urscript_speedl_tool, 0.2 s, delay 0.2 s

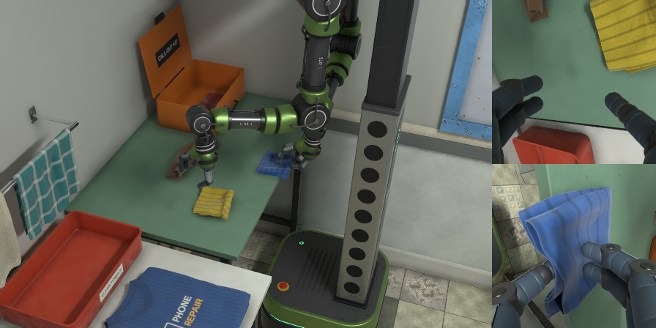R 153 1377 1825, -64 73 24, -68 -68 25, 15, tips 0 -16 145, 12 16 147, -12 16 147. L -161 1244 1575, -36 88 30, 68 47 -56, 62, tips 0 40 146, 12 -39 147, -12 -39 147. Base. Camera 1401, 1 60 80, 100 -1 0

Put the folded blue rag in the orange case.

speedl(in_tool([-0.001, -0.011, 0.002, 0.02, 0.00, -0.01]), a=5) # right
rq_move(255) # right
set_thumb([0.000, 0.081, -0.036]) # right
set_index([0.000, -0.067, -0.025]) # right
set_middle([0.000, -0.069, -0.026]) # right
speedl(in_tool([0.000, 0.000, 0.000, 0.00, 0.00, 0.00]), a=5) # left
rq_move(130) # left
set_thumb([0.000, 0.000, 0.000]) # left
set_index([0.000, 0.000, 0.000]) # left
set_middle([0.000, 0.000, 0.000]) # left
set_base([0.000, 0.000, 0.00])
